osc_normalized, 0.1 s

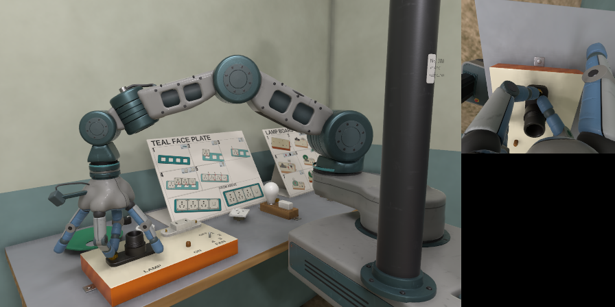R 371 490 72, 0 0 -100, 91 -41 0, 2, tips 0 -10 154, 110 0 149, 0 10 154, -100 0 155. Base. Camera -325 524 374, 90 -41 -15, -42 -91 -2

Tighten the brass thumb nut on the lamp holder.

[0.001, -0.004, 0.000, 0.000, 0.000, 0.000, 0.75, 0.000, -0.038, 0.015, 0.023, 0.000, -0.020, 0.000, 0.050, 0.022, -0.015, 0.000, -0.011, 0.000, 0.000, 0.000]
